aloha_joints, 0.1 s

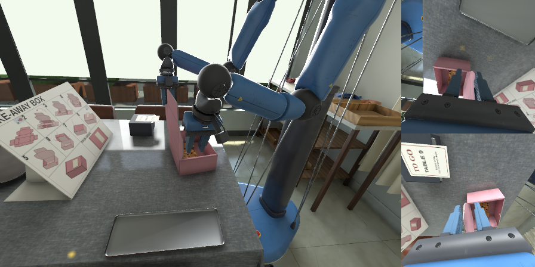R joints 6 14 95 18 -110 -92, 517 -193 187, 1 30 -95, -100 -4 -3, 30. L joints 6 8 103 19 -108 -88, 489 193 184, 7 -30 -95, 100 5 6, 31. Torso joints 759. Base. Camera 626 643 489, -28 -83 -48, -96 28 7
[0.111, 0.141, 1.797, 0.325, -1.886, -1.534, 0.33, 0.101, 0.250, 1.661, 0.323, -1.913, -1.610, 0.32, 0.759, 0.000, 0.000, 0.000]

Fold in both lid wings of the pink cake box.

[0.095, 0.240, 1.689, 0.320, -1.926, -1.515, 0.33, 0.089, 0.310, 1.592, 0.316, -1.933, -1.585, 0.32, 0.759, 0.000, 0.000, 0.000]
